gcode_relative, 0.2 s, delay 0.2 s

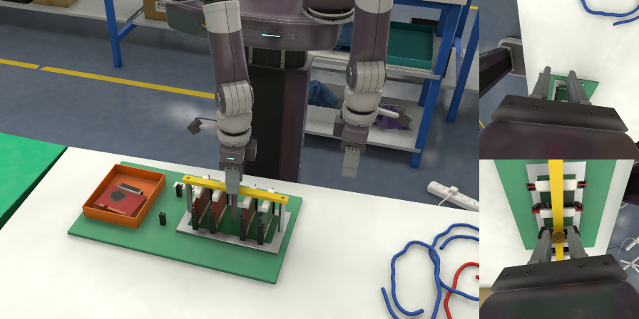R 431 70 895, -1 -1 -100, -99 -15 1, 32. L 361 311 949, -1 0 -100, 100 0 -1, 34. Base. Camera 1293 347 1678, -75 -23 -62, -30 96 0

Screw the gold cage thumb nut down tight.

T1 G91 G1 X0.2 Y0.6 Z0.9 A0.0 B0.2 C-0.1 S14.3
